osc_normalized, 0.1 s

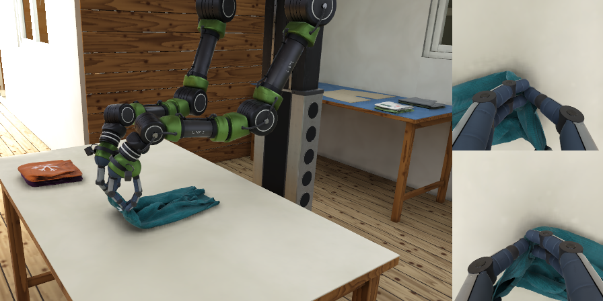R 632 -80 87, 2 0 -100, -89 -46 -1, 0, tips 0 -6 144, 12 6 147, -12 12 144. L 650 58 90, 2 0 -100, 89 -46 2, 0, tips 0 5 145, 12 -7 147, -12 -8 145. Base. Camera 1194 1069 609, -65 -70 -30, -74 67 3

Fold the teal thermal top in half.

[-0.015, -0.004, 0.019, 0.000, 0.002, 0.014, 1.00, 0.000, 0.000, 0.000, 0.000, 0.000, 0.000, 0.000, 0.000, 0.000, -0.014, 0.005, 0.019, 0.000, -0.018, -0.014, 1.00, 0.000, 0.000, 0.000, 0.000, 0.000, 0.000, 0.000, 0.000, 0.000, 0.000, 0.000, 0.000]
